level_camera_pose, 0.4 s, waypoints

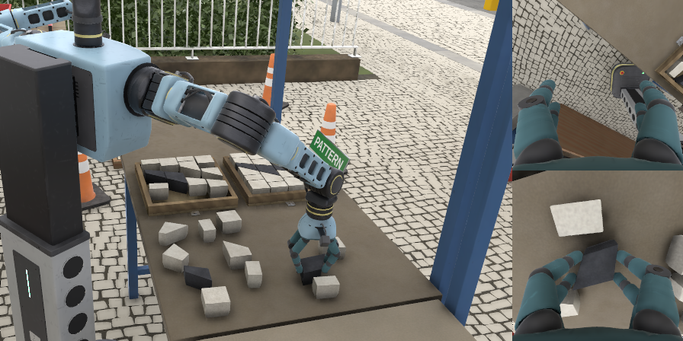R 185 764 1103, 0 100 0, -99 0 -11, 43, tips 19 -27 131, 19 32 131, -19 30 131, -19 -40 131. L -499 556 1768, 0 100 0, 80 0 -60, 112, tips 19 66 131, 19 -66 131, -19 -66 131, -19 66 131. Base. Camera 1646, 3 44 90, 100 -7 0
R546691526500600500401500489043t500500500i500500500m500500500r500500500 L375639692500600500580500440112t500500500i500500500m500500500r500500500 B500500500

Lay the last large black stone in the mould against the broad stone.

R545686527500600500401500489025t500513496i500477494m500477493r500525496
